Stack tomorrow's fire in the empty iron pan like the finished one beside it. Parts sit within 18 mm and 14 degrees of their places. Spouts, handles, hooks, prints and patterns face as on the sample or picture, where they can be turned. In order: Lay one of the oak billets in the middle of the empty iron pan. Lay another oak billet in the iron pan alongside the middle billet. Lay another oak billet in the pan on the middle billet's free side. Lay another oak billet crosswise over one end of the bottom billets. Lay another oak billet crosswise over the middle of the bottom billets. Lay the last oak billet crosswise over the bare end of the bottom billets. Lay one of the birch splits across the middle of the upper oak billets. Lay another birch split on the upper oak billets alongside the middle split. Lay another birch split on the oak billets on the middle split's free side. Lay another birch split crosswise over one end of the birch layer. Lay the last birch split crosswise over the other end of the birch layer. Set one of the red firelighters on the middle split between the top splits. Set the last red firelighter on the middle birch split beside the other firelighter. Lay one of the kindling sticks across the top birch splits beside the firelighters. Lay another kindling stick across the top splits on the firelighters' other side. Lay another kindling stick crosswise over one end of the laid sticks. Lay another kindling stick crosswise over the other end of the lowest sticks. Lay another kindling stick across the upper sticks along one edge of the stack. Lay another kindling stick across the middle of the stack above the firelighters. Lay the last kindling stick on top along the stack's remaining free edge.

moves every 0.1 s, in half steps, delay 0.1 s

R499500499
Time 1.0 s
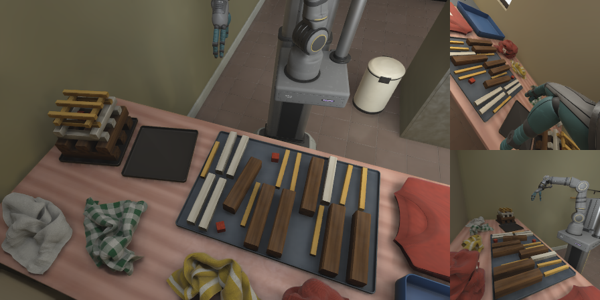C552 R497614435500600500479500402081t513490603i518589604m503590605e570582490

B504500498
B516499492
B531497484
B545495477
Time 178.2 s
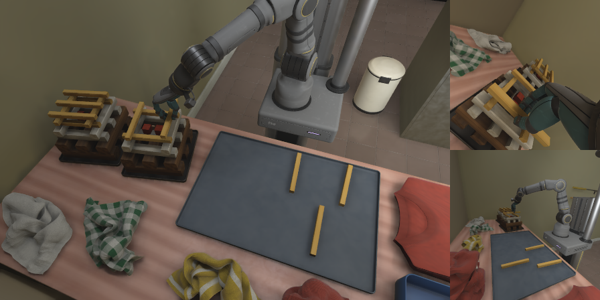C552 R454648397500600500401500516011t512527604i517549606m503550605e546585437

R494508501t502520493i500485494
Rt502518493i501486494
Rt502517494i500487495m500494498
Rt502516495i499489496m500495498
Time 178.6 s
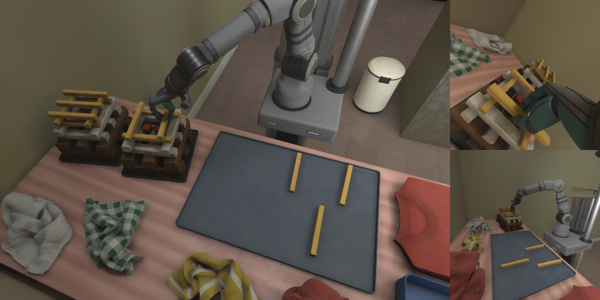C552 R452650398500600500401500515011t512526604i518549605m504550605e544586436

Rt502515495i499491496
R500506497t502514495m500495498
R500514497t502514496i499491497
R498522496t502515495i499490496
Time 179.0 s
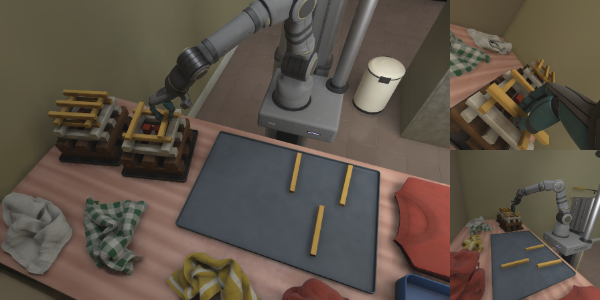C552 R452650398499600500401499515011t512526604i519549605m504550605e544586436

R498524499t502518494i499488496m500494498
R498518499500498500500t501509498i499494498m500497499
Rt500499500i500501500m501500500
Rm500501500
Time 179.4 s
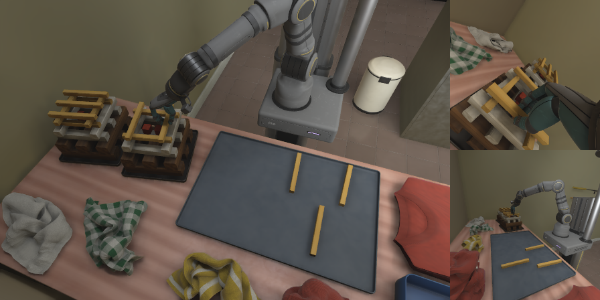C552 R452654398500600500401500515012t512526604i519549606m503550605e544586435

Rt500499500i500502500m500502500
Rt500498500i500502500m500503500
Rt500497500i500504500m500504500
Rt500495500i500507500m500506500
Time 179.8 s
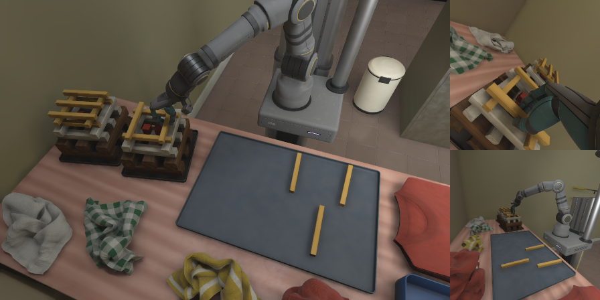C552 R452654398500600500401499514016t512524604i518552606m504552605e544586435

Rt500497500
hold
R500494500
R500482500
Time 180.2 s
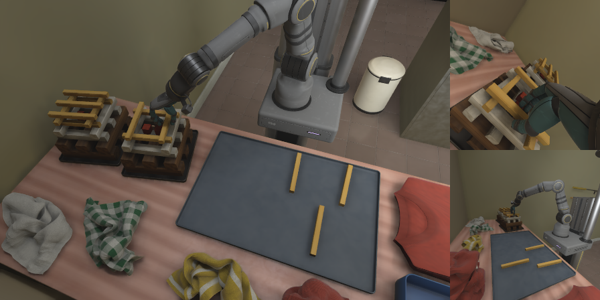C552 R452654398500600500401499514026t512520604i518558606m503558605e544586435

R506464495i499500500
R522446481500502500500
R546446462500504500500i500501500m500501500
R576470443500506500500
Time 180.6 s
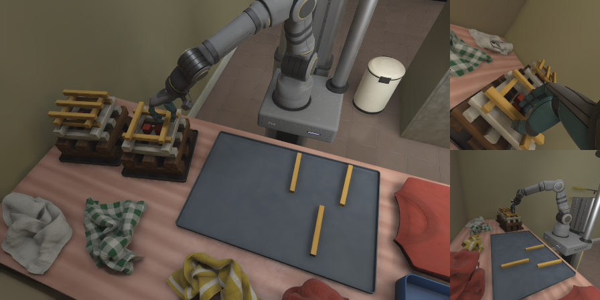C552 R453649397500600500401499515026t512520604i518558606m503558606e545586436

R598500434500508500500
R614526433501508498500
R620538438501508498500
R624544446501508498500
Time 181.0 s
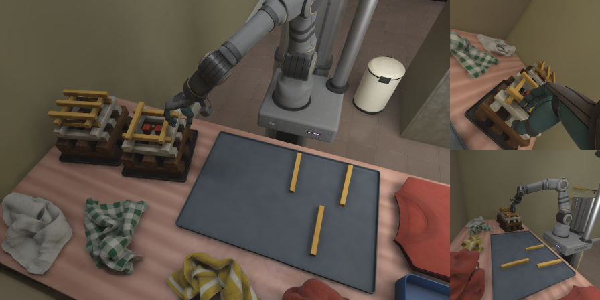C552 R468647387499600500402499518027t512520604i518559606m503559606e550584438

R626546453498506499500
R627546461498506499500
R630546468498506499500
R631546474501508498500
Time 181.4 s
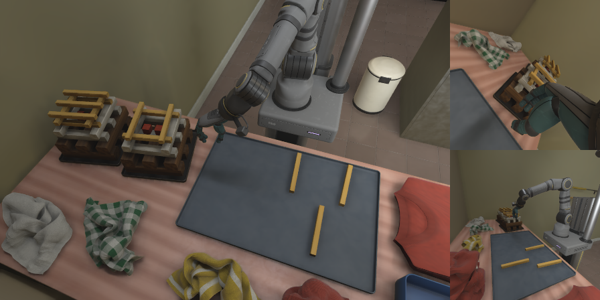C552 R490654378500600500403500522027t512520604i518559606m503559606e554583439

R631546479501508498500
R632546485
R633546491500506500500
R632546495500506500500
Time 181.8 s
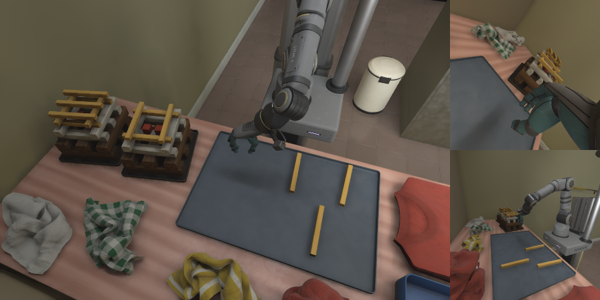C552 R512662375500600500404500526027t512520604i518559606m503559606e558583439

R631548499501506498500
R630550504500506497500
R625554507500506497500
R611558509
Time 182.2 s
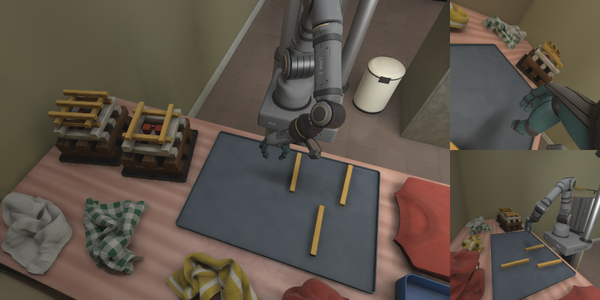C552 R535670374499600500404499529027t512520604i518559606m503559606e561584436

R587558508501504498500
R554550506
R526538502
hold
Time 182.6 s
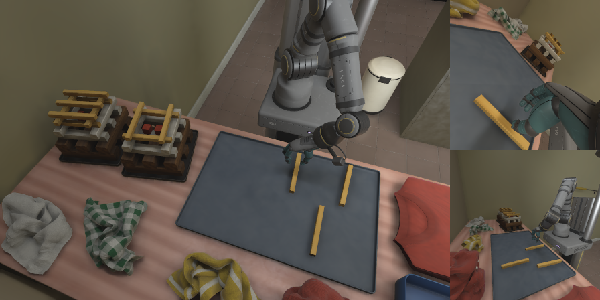C552 R551680376499600500405499532027t512520604i518559606m503559606e565586431

R500508500
hold
hold
hold
hold
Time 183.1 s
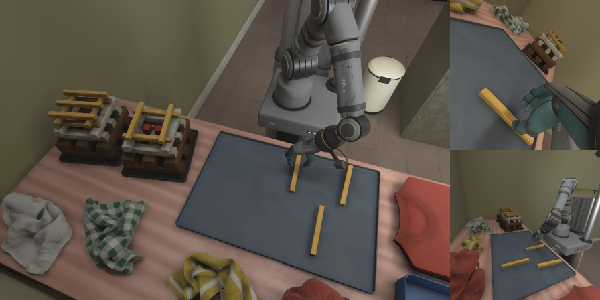C552 R552683376500600500405500532027t512520604i518559606m503559606e566587429

R496500499
hold
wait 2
R496508495
R496518492
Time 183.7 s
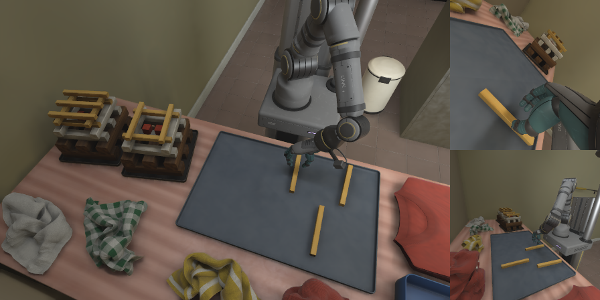C552 R552683376500600500405500532027t512520604i518559606m503559606e566587429

R496532492
R496542495
R498540499
R498530499t501503500i500496500m500497500
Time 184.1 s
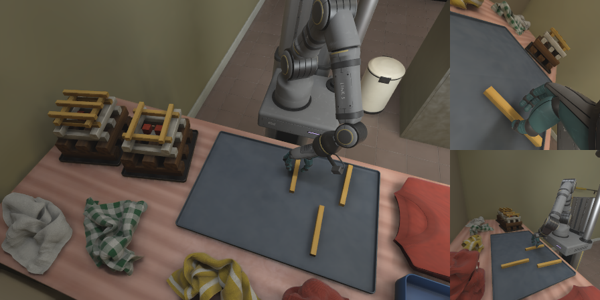C552 R552688374500600500405500532027t512520604i518559606m503559606e566588426

R500518500t501505500i500494500m500494500
Ri500494500
Rt500504500i500494500m500494500
Rt500504500i500495500m500495500
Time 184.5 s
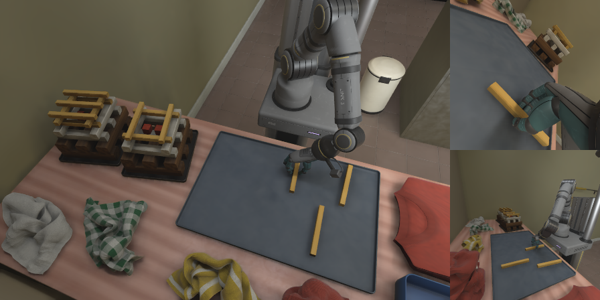C552 R552692374500600500405500532018t513524604i518554606m503554606e567590423

hold
Rt500505498i499495498m500497498
Rt502519493i499487495m500494497
Rt503529487i499481491m500491495
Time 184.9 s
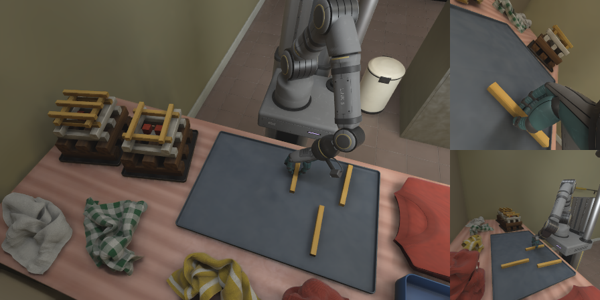C552 R552692374500600500405500532013t513525604i518550605m503551605e567590423

Rt503527488i499482492
Rt503527488i499481492m501490496
R496494499m501491496
R491484498t503525489i497483492m501491496
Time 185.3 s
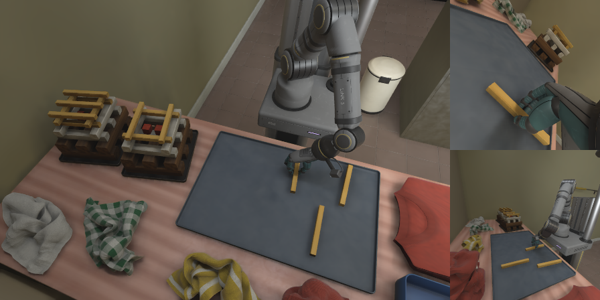C552 R552692374500600500405500532010t513527604i521548605m503551605e567590423

R475470493500494500500t504522492i494488495m500492497
R451456488500486500500t505518494i496491496m500493497
R422446483500476500500t505515495i500491496m500495498
R397438480500466500500t504513496i500492497m500496498
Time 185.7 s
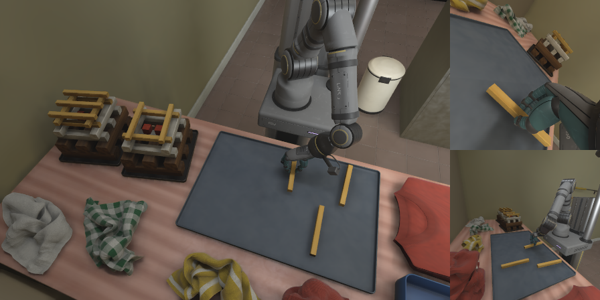C552 R547686373500600500404500527011t512526604i518550605m503550605e566588426

R381432477500460500500t502511496i499492497
R375432480499458502500t502513496i499490497
R372432483499456502500t502516494i499488495m500495498
R371432485499456502500t503521492i499485494m500494497
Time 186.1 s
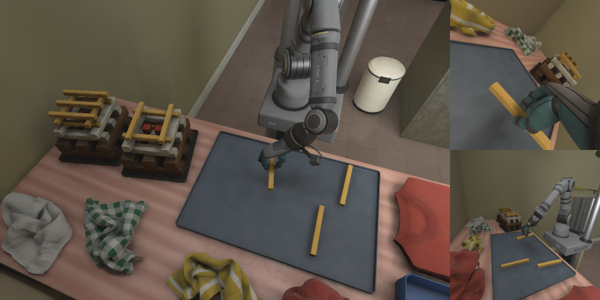C552 R528675369500600500400500505011t513526604i518550605m503550605e561584434

R371432487500454500500t503522491
R372432490500452500500t503523491i499484493m501493497
R372430496500452503500
R373430499500450503500
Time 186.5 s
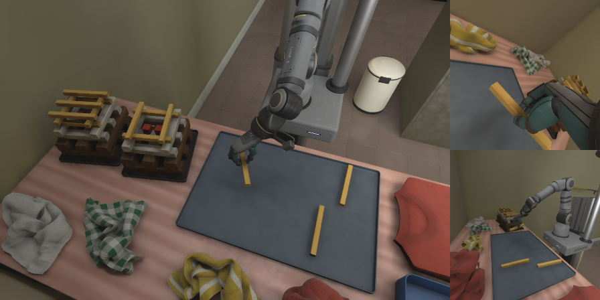C552 R506664367501600500402501478011t513527604i517550605m503549605e557583441

R376432504500450503500t502522492i500484494
R380436506499450502500t502521492i500485494m500494498
R383438512499450502500t502520493i500486495
R388440515499450502500t502518494i499487495m500495498
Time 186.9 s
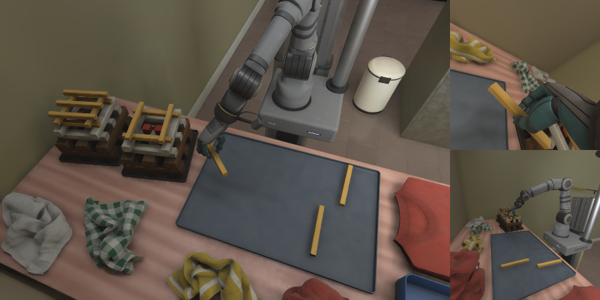C552 R485653368501600500413501452011t513527604i518550605m504550605e554583442

R391442520499448502500t502516495i499489496
R396446524499448502500t502514495i498490496m500495498
R401450528499448502500t502513496i499491497m500496499
R406454531499448502500t502512497
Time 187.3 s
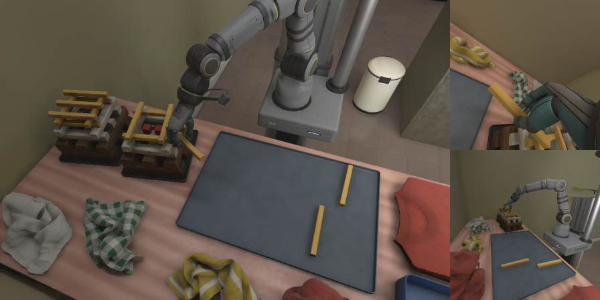C552 R467643371500600500430500428011t513526604i518550606m503550605e546585439

R411460535499450502500t502513496
R414468540500450500500t502513496
R416478544500450500500t502512496i499492497m500497498
R420490549500450500500t502511497
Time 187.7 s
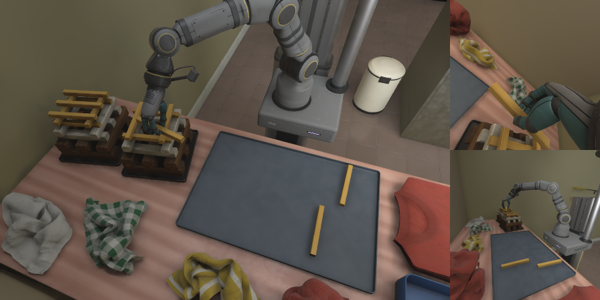C552 R452636377500600500454500411011t513526604i518550606m503550606e533590436

R428512551499452502500
R440540550499458502500t502513496i499491497
R457554537499470502500t502515495i499490496m501496498
R474552521500482500500t502516495i499489496
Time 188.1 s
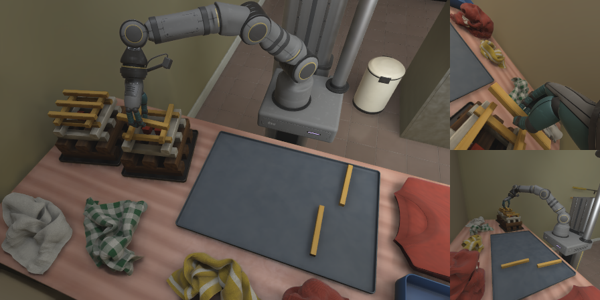C552 R440639386500600500480500402012t513526604i517550606m503550605e517601437

R488538509t502517494i500488495m500495498
Rt502518494
Ri500487495
hold
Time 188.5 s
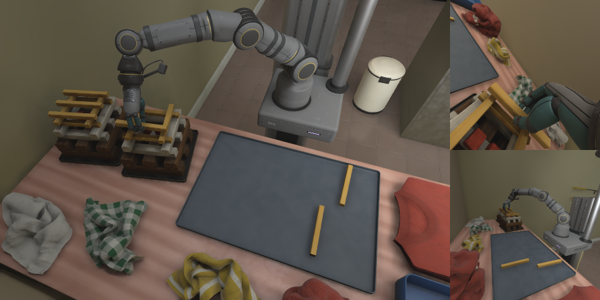C552 R438646388500600500485500401011t513526604i518549605m503550605e513605437

hold
Ri498488496
hold
R503500500t502517494i498489496
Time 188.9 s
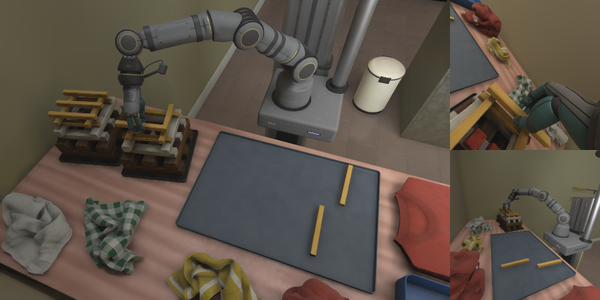C552 R438646388500600500485500401011t512526604i519549606m503550605e513605437

R504500498t502515495i499489496m501495499
Rt502514495i499490496m501496499
Rt502514496
Rt502513496i499491497
